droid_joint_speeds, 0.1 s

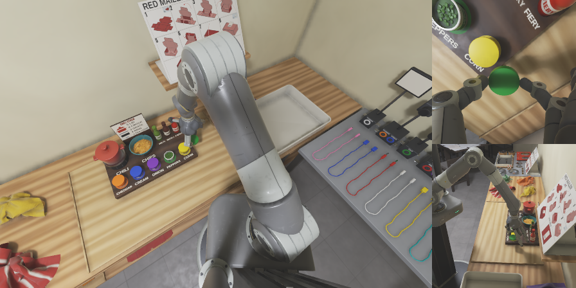R joints -36 44 -3 103 -5 37 32, 512 303 116, 1 0 -100, 98 -19 0, 55, tips 0 -40 176, 30 115 165, 0 38 178, -30 116 164. Torso joints 869. Base. Camera 7 159 921, 51 2 -86, 4 -100 0

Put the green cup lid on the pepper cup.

[-0.41, -0.07, -0.03, -0.04, -0.02, 0.13, 0.34, 0.74, 0.000, 0.000, 0.000, 0.000, 0.000, 0.000, 0.000, 0.000, 0.000, 0.000, 0.000, 0.000, 0.000, 0.000, 0.000, 0.00]
